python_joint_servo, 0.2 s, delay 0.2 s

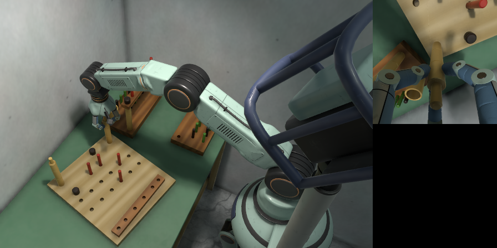R joints 3 55 57 -3 63 -23, 654 -43 156, 0 -5 -100, 93 37 -2, 17, tips 0 -15 146, 17 10 146, -12 7 146. Torso joints 308. Camera 98 601 1207, 21 -58 -78, -90 -42 7
arm.servo_j([0.044, 0.953, 0.999, -0.056, 1.096, -0.393])
arm.gripper.move(0.017)
arm.move_thumb(0.000, -0.015, 0.146)
arm.move_index(0.017, 0.010, 0.146)
arm.move_middle(-0.012, 0.007, 0.146)
torso.move(0.308)

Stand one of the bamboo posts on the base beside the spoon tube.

arm.servo_j([0.045, 0.936, 1.000, -0.056, 1.113, -0.395])
arm.gripper.move(0.002)
arm.move_thumb(0.000, 0.004, 0.135)
arm.move_index(-0.008, -0.004, 0.130)
arm.move_middle(0.012, -0.007, 0.128)
